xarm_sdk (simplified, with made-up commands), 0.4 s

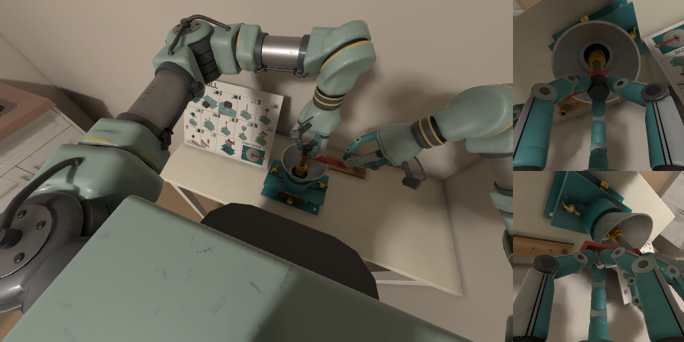R 439 -111 255, 0 53 -85, 0 85 53, 5, tips 0 -12 144, 9 5 146, -8 5 146. L 438 4 259, 0 0 -100, -10 99 0, 21, tips 0 18 147, 16 -10 146, -17 -9 146. Base. Camera 92 24 639, 49 20 -85, 37 -93 0
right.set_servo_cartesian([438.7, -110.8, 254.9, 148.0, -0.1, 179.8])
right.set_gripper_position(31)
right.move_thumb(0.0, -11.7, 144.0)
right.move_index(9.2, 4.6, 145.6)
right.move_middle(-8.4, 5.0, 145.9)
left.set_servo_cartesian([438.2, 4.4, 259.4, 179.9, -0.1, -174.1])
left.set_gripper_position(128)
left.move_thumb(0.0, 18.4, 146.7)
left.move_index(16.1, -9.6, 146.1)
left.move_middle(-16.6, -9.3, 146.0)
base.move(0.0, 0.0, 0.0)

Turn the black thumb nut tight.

right.set_servo_cartesian([438.3, -110.8, 255.2, 147.8, -0.1, 179.8])
right.set_gripper_position(0)
right.move_thumb(0.0, -1.1, 138.8)
right.move_index(-11.3, -3.9, 132.1)
right.move_middle(10.0, -5.7, 132.6)
left.set_servo_cartesian([437.7, 4.9, 259.6, 180.0, -0.1, -232.4])
left.set_gripper_position(36)
left.move_thumb(0.0, 7.4, 141.5)
left.move_index(3.6, 0.5, 139.0)
left.move_middle(-3.5, -1.6, 139.0)
base.move(-0.1, -0.1, 0.0)
